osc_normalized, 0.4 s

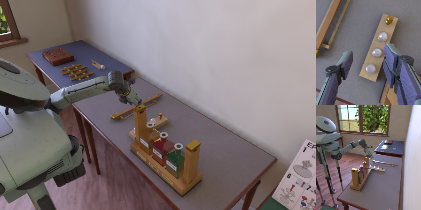R 696 167 974, 51 16 -84, 29 -96 0, 50. Base. Camera 61 -666 1692, 57 59 -57, 72 -70 -1

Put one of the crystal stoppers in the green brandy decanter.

[-0.163, -0.055, -0.497, 0.006, -0.017, -0.376, 0.17, 0.000, 0.000, 0.000]
